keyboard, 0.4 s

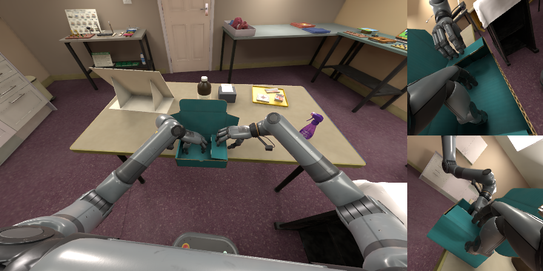R 99 513 394, -47 88 5, -88 -47 3, 47, tips 17 16 123, 26 79 125, 6 80 124, -15 78 121. L -43 572 400, 1 100 -1, -98 1 -19, 65, tips 17 -5 123, 27 -85 124, 6 -87 124, -16 -87 121. Base. Head 6 49. Camera 1310, 0 75 66, 100 0 0

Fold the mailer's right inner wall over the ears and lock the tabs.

R> a1 f4 w3 i1 e1 l2 x1 L> x2
